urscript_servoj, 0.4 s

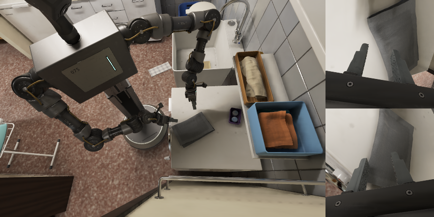R joints 36 -2 -87 88 -14 -44 -9, 378 234 92, 31 70 -65, 70 29 65, 40. L joints 31 79 -86 124 -3 -40 -31, 367 407 94, 52 -10 -85, 69 -54 49, 40. Torso joints 925. Base. Camera 682 107 1042, -40 10 -91, 50 86 -12
servoj([0.6338, -0.0276, -1.5196, 1.5272, -0.2380, -0.7624, -0.1563]) # right
rq_move(162) # right
servoj([0.5346, 1.3717, -1.5093, 2.1608, -0.0542, -0.6928, -0.5493]) # left
rq_move(161) # left
set_torso([0.925])
set_base([0.000, 0.000, 0.0000])

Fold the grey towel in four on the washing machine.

servoj([0.7473, -0.0243, -1.5169, 1.4619, -0.4212, -0.6148, -0.2184]) # right
rq_move(152) # right
servoj([0.6090, 1.3367, -1.5706, 2.1872, -0.0620, -0.7776, -0.8356]) # left
rq_move(151) # left
set_base([0.000, 0.000, 0.0002])
